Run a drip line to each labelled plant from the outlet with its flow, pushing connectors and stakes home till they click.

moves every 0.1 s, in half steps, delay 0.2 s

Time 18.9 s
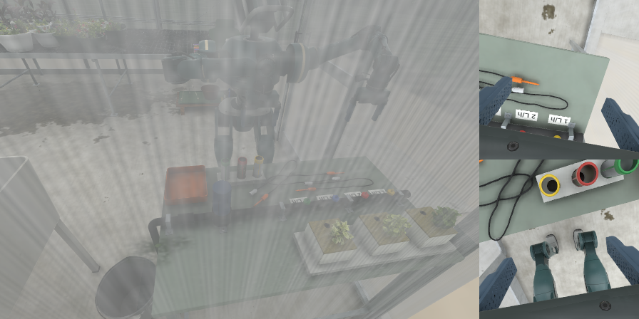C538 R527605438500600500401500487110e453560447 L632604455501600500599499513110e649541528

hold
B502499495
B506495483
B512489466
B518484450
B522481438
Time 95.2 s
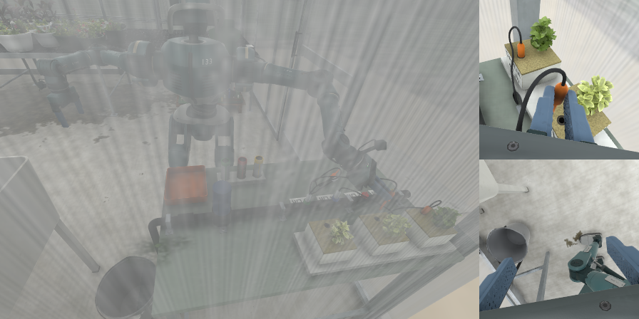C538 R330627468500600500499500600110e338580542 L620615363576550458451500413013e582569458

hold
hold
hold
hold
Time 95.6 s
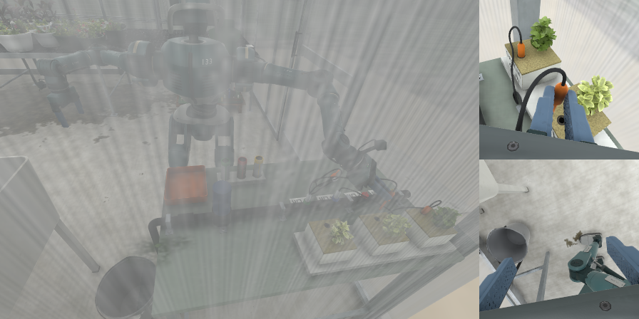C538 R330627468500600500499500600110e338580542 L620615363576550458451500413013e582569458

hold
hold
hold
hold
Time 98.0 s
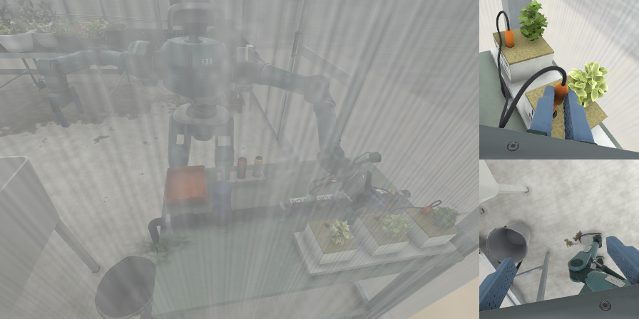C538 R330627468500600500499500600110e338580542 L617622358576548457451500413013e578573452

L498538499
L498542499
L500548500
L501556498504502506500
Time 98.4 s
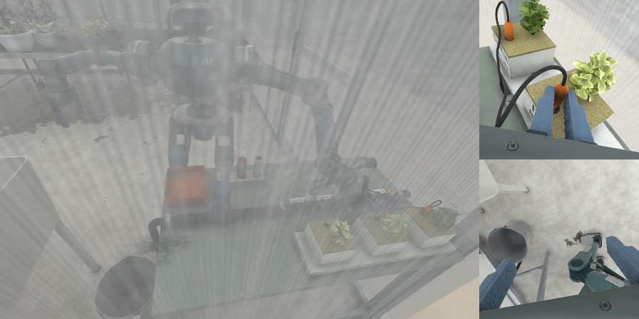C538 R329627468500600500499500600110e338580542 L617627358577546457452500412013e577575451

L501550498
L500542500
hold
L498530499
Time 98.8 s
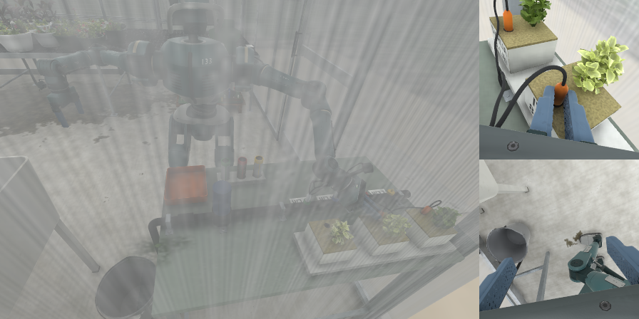C538 R329628468500600500499500600110e338580542 L617632358577546457451500413013e576578450

hold
hold
L498518499
L498510499
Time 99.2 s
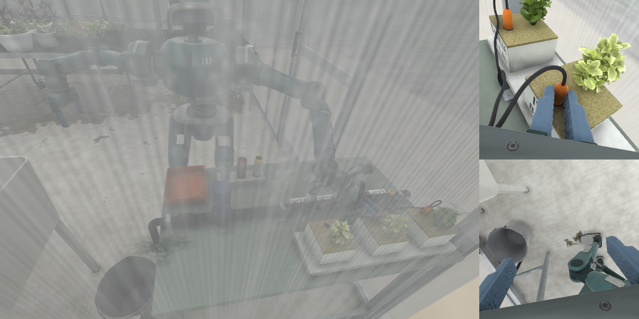C538 R329628468500600500499500600110e338580542 L617633358577546457451499413013e576578450

L498502499
L498496499
hold
hold
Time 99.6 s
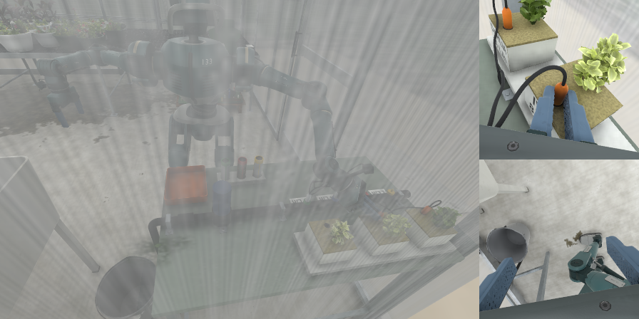C538 R330627468500600500499500600110e338581542 L618633358577548457451500413013e576578450

L498498499500500500523
hold
L497500501
hold
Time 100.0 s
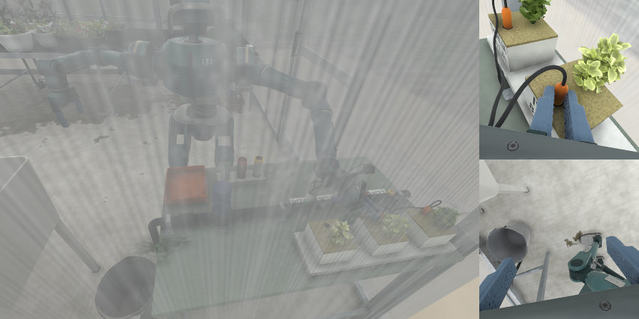C538 R330627468500600500499500600110e338580542 L618633358576548457451500413013e576578451

hold
hold
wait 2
L488482512e511480514
L476464529501504503500
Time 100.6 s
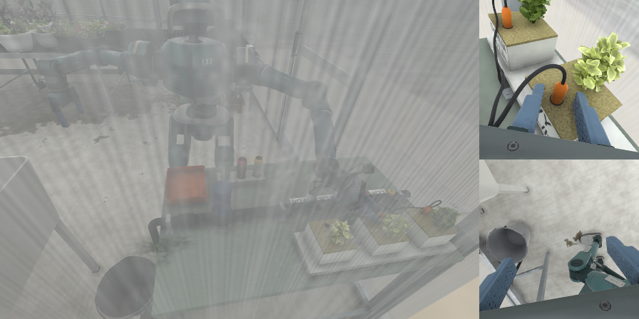C538 R330627468500600500499500600110e338580542 L617632358576548457451500413036e576578451

L467452549508516512500
L465456563515532520500
L467466568522542525500
L468474567525548527505
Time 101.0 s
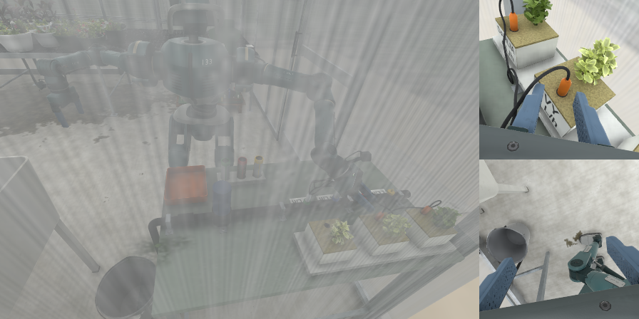C538 R330627468500600500499500600110e338581542 L612625365570554453445500417036e582573458

L469480563528552526500
L474484563529552524500
L478488563532550521500
L481490562534550517500
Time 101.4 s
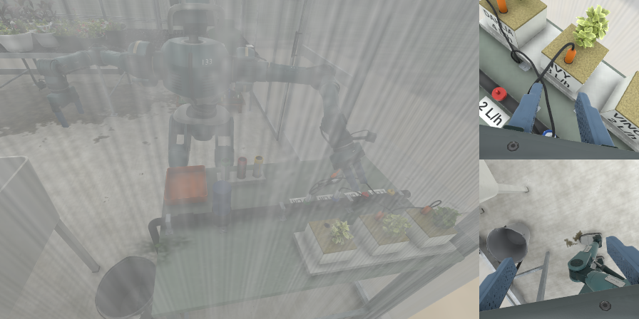C538 R330627468500600500499500600110e338581542 L606621377545572446423501437041e591571480

L482490560535550514500
L485492563536550512500
L486494564538552508500
L490496566540552505500
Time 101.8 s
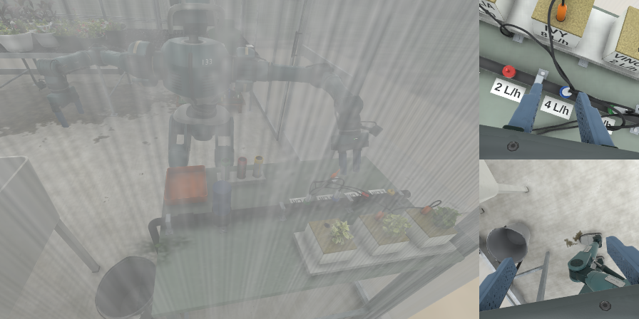C538 R330627468500600500499500600110e338581542 L601619390516588455405501468041e593572490

L492498567539550500500
L494500567539550496500
L500504568538550493500
L505510566537550490500
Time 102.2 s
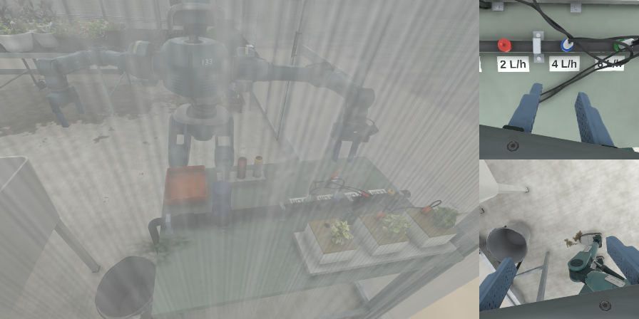C538 R330627468500600500499500600110e338581542 L599617406499598482400500509041e593572490

L514520561537550486500
L523534552536550483500
L530550531535550481500e494494475
L534562507532548477500e491488456
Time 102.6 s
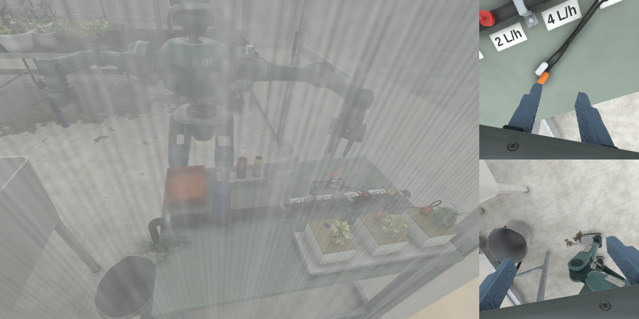C538 R330627468500600500499500600110e338581542 L601620419505600508410501545041e593572489

L534570489527546475500
L530576483521540479500
L522572486513524486500
L513560491505510494500
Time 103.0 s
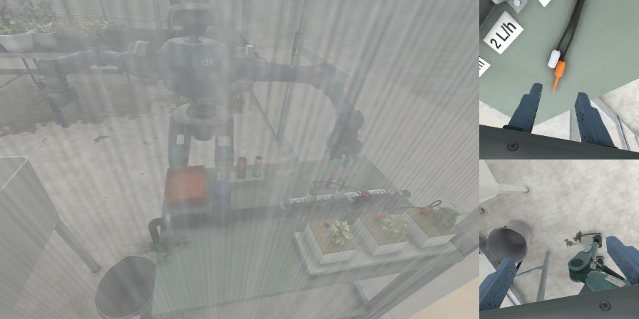C538 R330627468500600500499500600110e338581542 L607633420526593525431500572041e592570482

L504534495
L500512500
hold
hold
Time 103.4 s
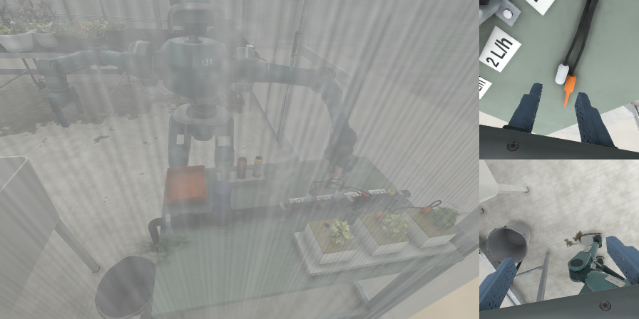C538 R330627468500600500499500600110e338581542 L610644419532591527436499577041e590572476

L516506509498500499473
L531516523
L544524533500498500500
L548526535
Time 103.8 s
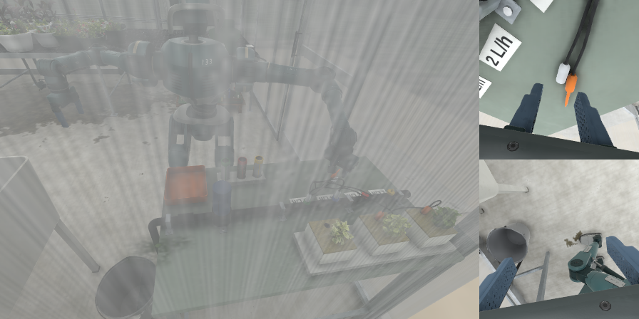C538 R330627468500600500499500600110e338581542 L611644419532591526436500577040e591572477

L541528531
L530530522
L515532511
L505532504500500500527
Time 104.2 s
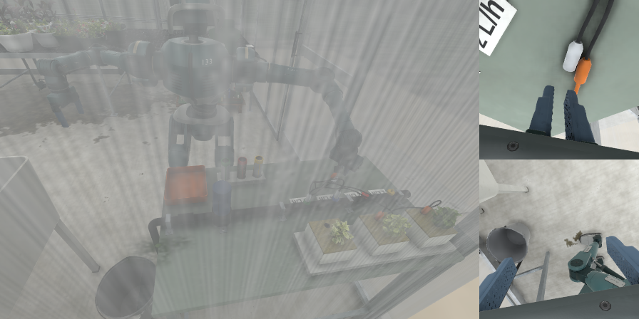C538 R330627468500600500499500600110e338581542 L620650427531591526436500577014e592574482

L500522500
hold
hold
hold
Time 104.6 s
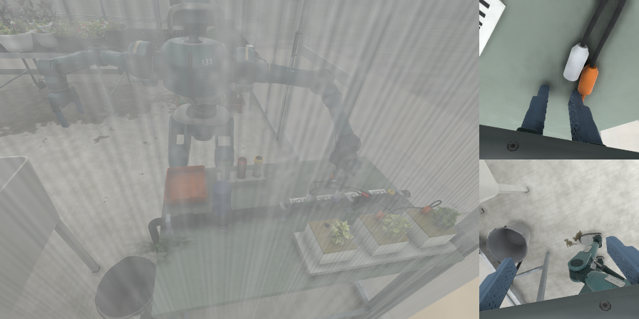C538 R330627468500600500499500600110e338581542 L622656428531591526436500577025e592575481

hold
hold
L496500505
L492500507
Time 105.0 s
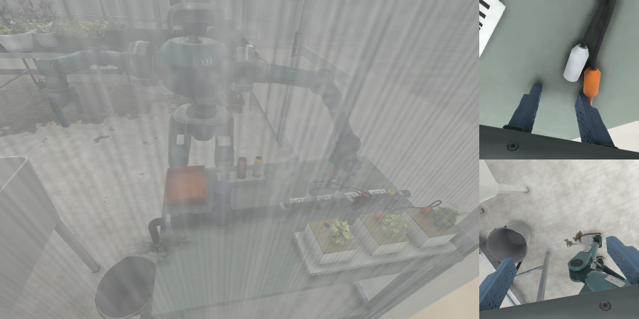C538 R330627468500600500499500600110e338581542 L622656428531591526436500577041e592575481

L491500511
L491500509
L495498506
L497494501
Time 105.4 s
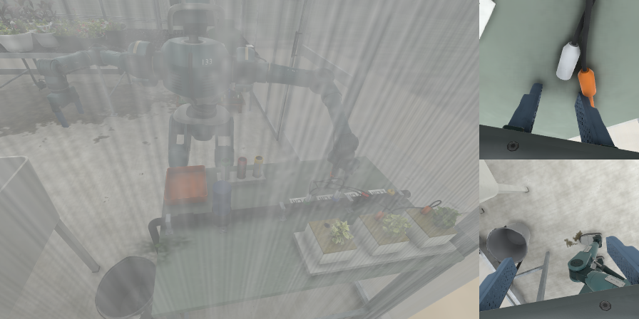C538 R330627468500600500499500600110e338581542 L620656430531591526436500577041e592575483

L496480498
L492468494
L481468483
L470474469
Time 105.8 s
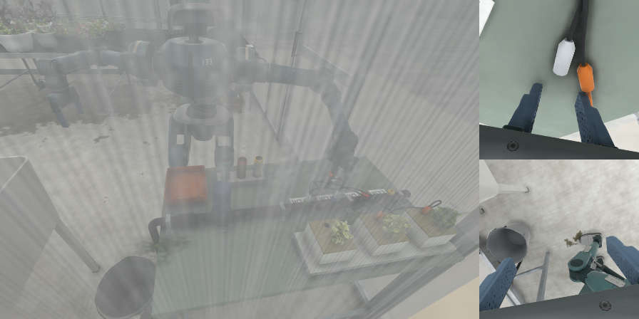C538 R330627468500600500499500600110e338581542 L619653430531591526436500577041e592575484

L461482460
L462488459
L465492465
L471494472
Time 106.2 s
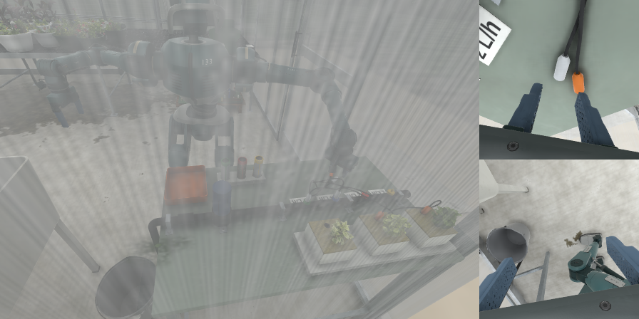C538 R330627468500600500499500600110e338581542 L613648423531591526436500577041e592574481

L483496484
hold
hold
hold
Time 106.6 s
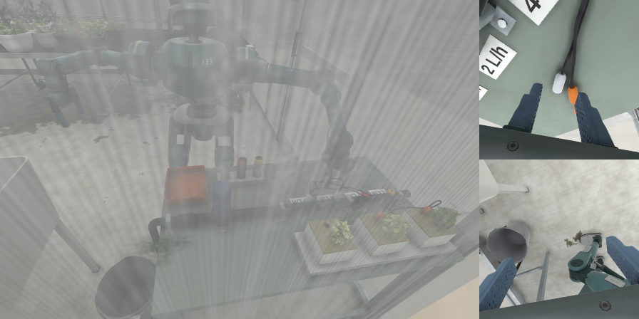C538 R330627468500600500499500600110e338581542 L608647418532591526436500577041e590573475

hold
hold
L503500503500500500473
L515504516
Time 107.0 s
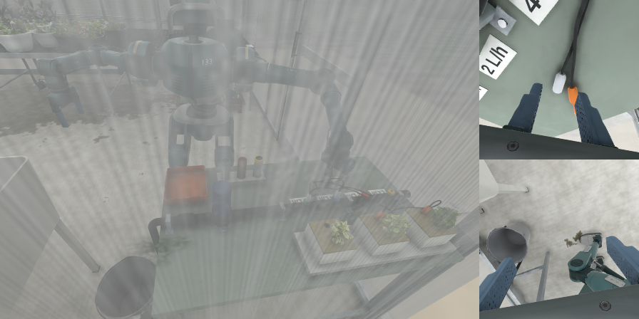C538 R330627468500600500499500600110e338581542 L608647418531591526436500577041e590573475

L527508532500498500500
L539512546
L542512552500498500500
L539518546
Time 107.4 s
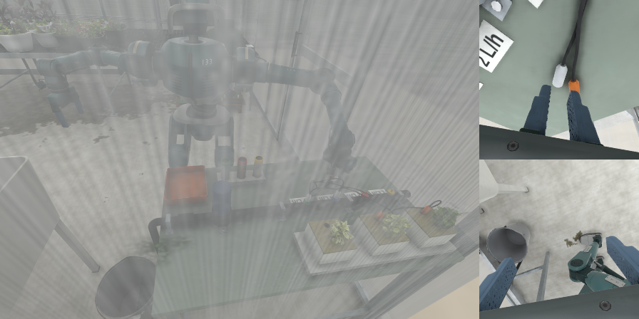C538 R330627468500600500499500600110e338581542 L611647422531591526435500576022e591574478

L530522535500498500500
L517530521
L507532508500500500527
L500522500
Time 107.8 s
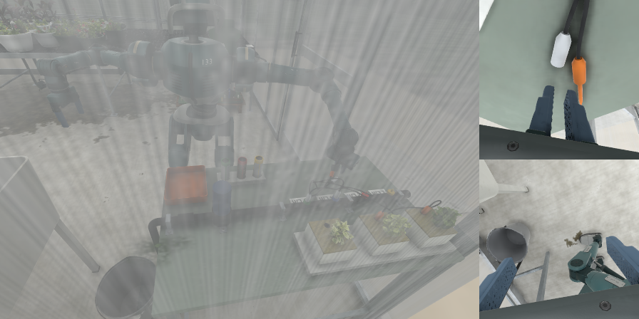C538 R330627468500600500499500600110e338581542 L619652431531591527434500575014e593575486

hold
L500502500
hold
hold
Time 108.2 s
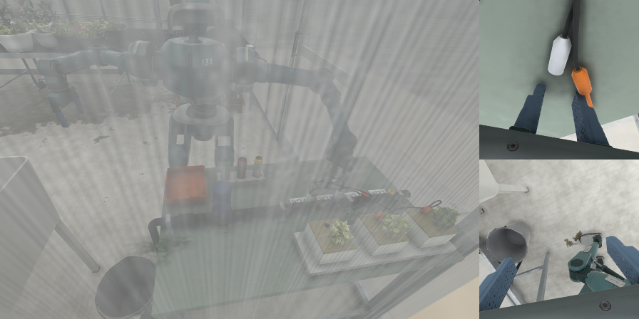C538 R330627468500600500499500600110e338581542 L619655432531591527434500576034e593576485

hold
hold
hold
hold
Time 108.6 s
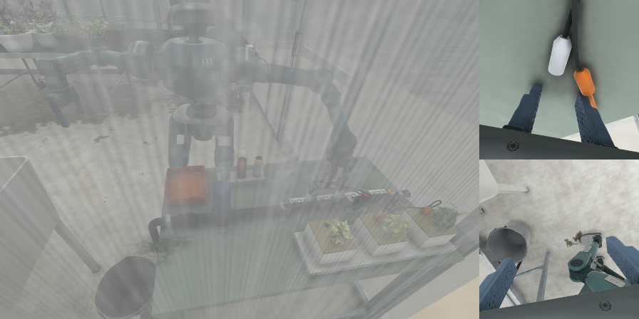C538 R330627468500600500499500600110e338581542 L619656432531591527434500576041e593576485

hold
L500498500
L498492499
L496480498
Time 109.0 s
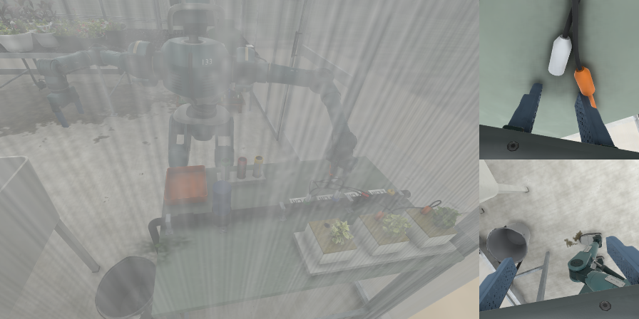C538 R330627468500600500499500600110e338581542 L619656432531591527434500576041e593576485

L491468491
L481468478
L470474465
Re500502500 L463482455e490486458
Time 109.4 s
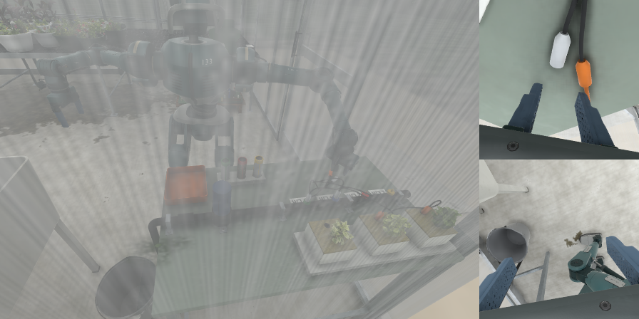C538 R330627468500600500499500600110e338581542 L618651431531591526434500575041e593575486

L461488454
L468490459
L473494468
L484496482
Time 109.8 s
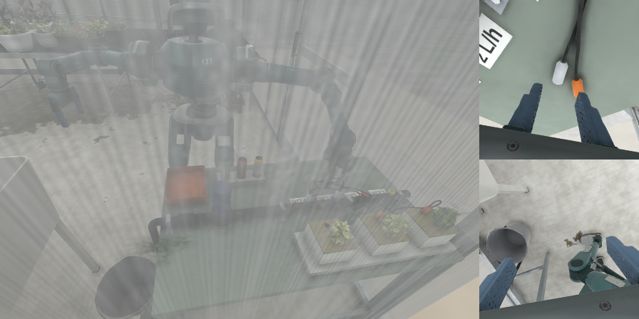C538 R330627468500600500499500600110e338581542 L612647423531591526434500576041e591573479

hold
hold
hold
hold
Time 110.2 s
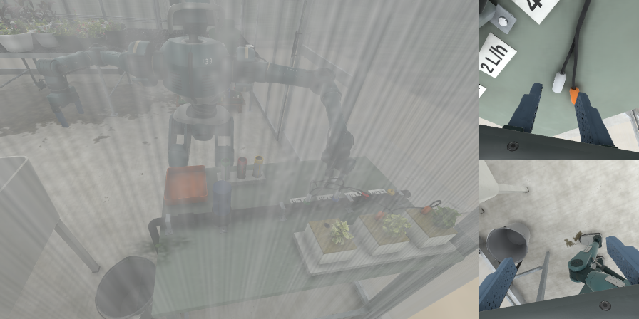C538 R330627468500600500499500600110e338581542 L608646418531591527434500575041e590573475

hold
L509516504500498500481
L517532510
L517540510
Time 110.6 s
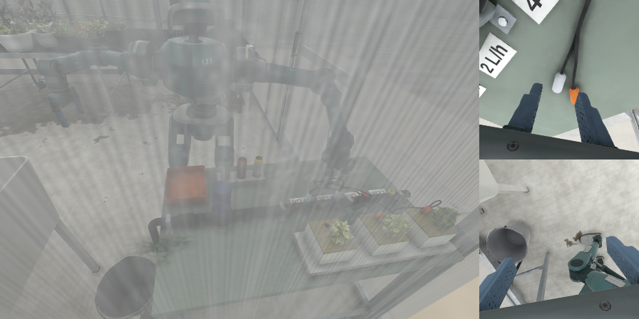C538 R330627468500600500499500600110e338581542 L608647419531591527434500575041e590573475

L510538507
L504530502
L502522501
L502512501
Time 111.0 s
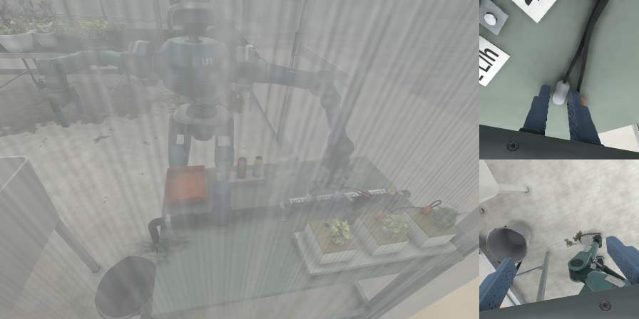C538 R330627468500600500499500600110e338581542 L611655420530591527434500575022e590574474

hold
hold
L499506502500500500478
L498504504
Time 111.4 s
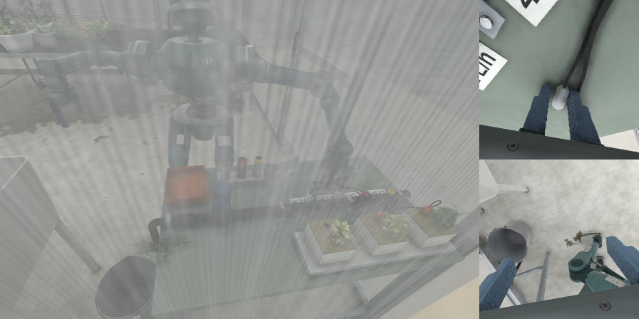C538 R329627468500600500499500600110e338581542 L611655420530591527434500575022e589575473

L502502501
hold
L502502501
L502502501
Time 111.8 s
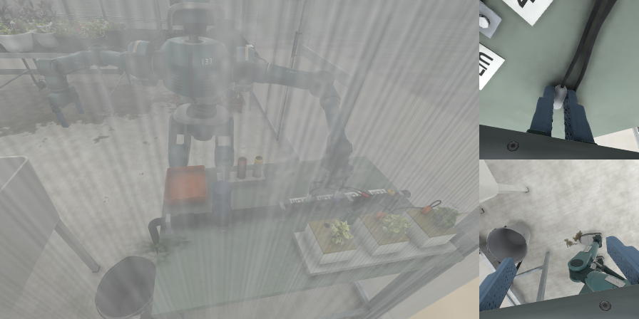C538 R330627468500600500499500600110e338581542 L611655421530591528434499575013e590575474

hold
L502498501
L503478499497498503500
L504456495492494507500
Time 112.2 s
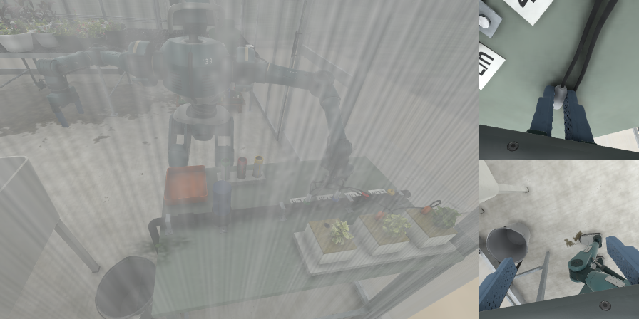C538 R330627468500600500499500600110e338581542 L611655421530591527434500575013e590575474

L502444490480488520500
L504448486469482530500
L508454482461478537500
L511460476457476538500
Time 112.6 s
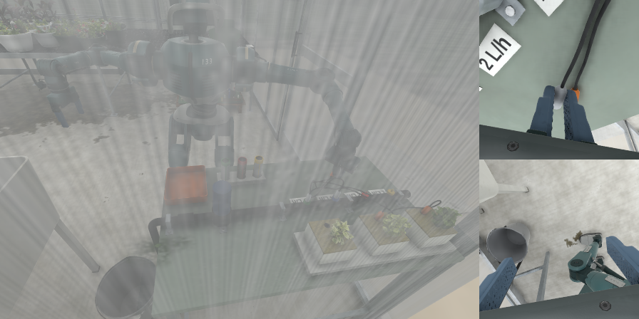C538 R330627468500600500499500600110e338581542 L611647419520596519429501571013e591574479

L514464473455476537500
L517466472454476534500
L520468470451474531500
L523472469450474528500
